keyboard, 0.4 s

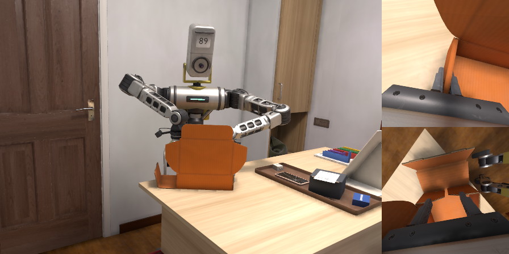R -39 433 1275, 1 100 1, -4 -1 100, 66. L 185 484 1268, 1 79 -61, -100 -1 -3, 10. Base. Camera 507, 1 20 98, 100 -4 0

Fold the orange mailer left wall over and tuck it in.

L> d1 f2 w1 l1 z17
